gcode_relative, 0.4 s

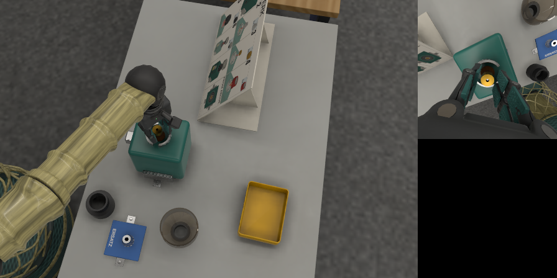R 749 94 212, 0 1 -100, -80 -59 0, 35. Camera 868 -387 1275, 1 39 -92, 100 -3 0

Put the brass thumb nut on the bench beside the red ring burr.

G91 G1 X0.3 Y0.0 Z0.6 A0.0 B0.1 C-26.0 S35.2
